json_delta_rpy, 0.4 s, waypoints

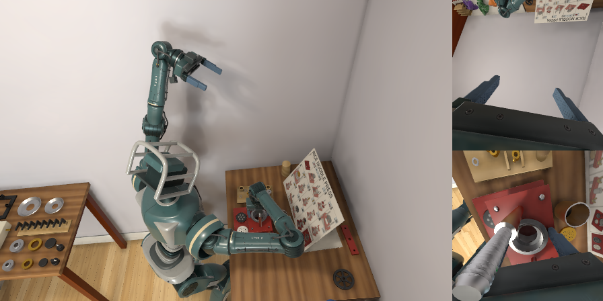R 356 -185 890, 1 0 -100, 76 -65 0, 82. L 346 18 1596, 33 -86 -39, 91 40 -10, 110. Base. Camera -181 -744 2212, 39 55 -73, 74 -66 -10

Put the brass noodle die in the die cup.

{"right": {"position": {"x": -0.9, "y": -0.4, "z": 4.1}, "rotation": {"roll": -0.1, "pitch": 0.0, "yaw": 0.0}, "grip": 0.82}, "left": {"position": {"x": -0.1, "y": 0.1, "z": 0.0}}, "base": {"forward": 0.1, "left": 0.1, "turn_left": 0.0}}
